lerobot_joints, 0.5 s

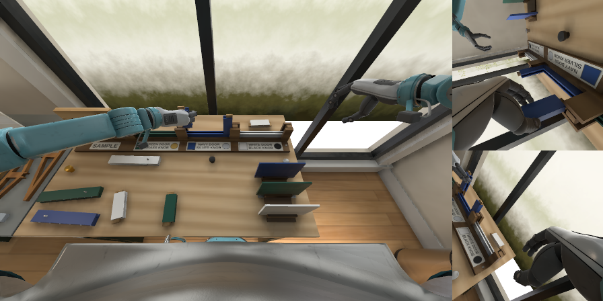R joints 23 65 -1 119 70 -67 7, 484 -345 260, 19 8 -98, 91 37 21, 43, tips 15 18 124, 24 76 126, 7 76 125. L joints 74 55 -90 109 27 -19 -18, 573 161 163, 84 1 -55, -2 100 -1, 32, tips 15 -22 124, 24 -69 126, 6 -68 125. Torso joints 328. Base. Head 0 56. Camera 132 0 572, 56 0 -83, 0 -100 0
{"right_j1.pos": 23.1, "right_j2.pos": 65.2, "right_j3.pos": -1.0, "right_j4.pos": 118.9, "right_j5.pos": 70.0, "right_j6.pos": -67.2, "right_j7.pos": 7.1, "right_grip.pos": 45, "right_thumb_x.pos": 14.7, "right_thumb_y.pos": 18.2, "right_thumb_z.pos": 123.9, "right_index_x.pos": 23.9, "right_index_y.pos": 76.2, "right_index_z.pos": 125.5, "right_middle_x.pos": 6.7, "right_middle_y.pos": 76.2, "right_middle_z.pos": 125.1, "left_j1.pos": 74.2, "left_j2.pos": 55.0, "left_j3.pos": -90.1, "left_j4.pos": 108.5, "left_j5.pos": 26.8, "left_j6.pos": -18.5, "left_j7.pos": -18.1, "left_grip.pos": 33, "left_thumb_x.pos": 15.1, "left_thumb_y.pos": -21.7, "left_thumb_z.pos": 124.3, "left_index_x.pos": 24.2, "left_index_y.pos": -69.4, "left_index_z.pos": 125.5, "left_middle_x.pos": 6.2, "left_middle_y.pos": -68.0, "left_middle_z.pos": 125.3, "t1.pos": 328.3, "forward.pos": 0.0, "left.pos": 0.0, "turn_left.pos": 0.0, "pan.pos": 0.0, "tilt.pos": 56.0}

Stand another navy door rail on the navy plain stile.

{"right_j1.pos": 23.0, "right_j2.pos": 65.3, "right_j3.pos": -1.0, "right_j4.pos": 118.9, "right_j5.pos": 70.0, "right_j6.pos": -67.1, "right_j7.pos": 7.1, "right_grip.pos": 45, "right_thumb_x.pos": 14.8, "right_thumb_y.pos": 18.1, "right_thumb_z.pos": 123.9, "right_index_x.pos": 23.9, "right_index_y.pos": 76.2, "right_index_z.pos": 125.5, "right_middle_x.pos": 6.7, "right_middle_y.pos": 76.4, "right_middle_z.pos": 125.1, "left_j1.pos": 71.9, "left_j2.pos": 54.5, "left_j3.pos": -89.1, "left_j4.pos": 107.4, "left_j5.pos": 24.9, "left_j6.pos": -17.8, "left_j7.pos": -17.7, "left_grip.pos": 18, "left_thumb_x.pos": 16.4, "left_thumb_y.pos": -37.2, "left_thumb_z.pos": 121.1, "left_index_x.pos": 23.2, "left_index_y.pos": -61.0, "left_index_z.pos": 123.5, "left_middle_x.pos": 6.2, "left_middle_y.pos": -61.9, "left_middle_z.pos": 123.3, "t1.pos": 328.4, "forward.pos": 0.1, "left.pos": 0.0, "turn_left.pos": 0.0, "pan.pos": 0.0, "tilt.pos": 56.1}
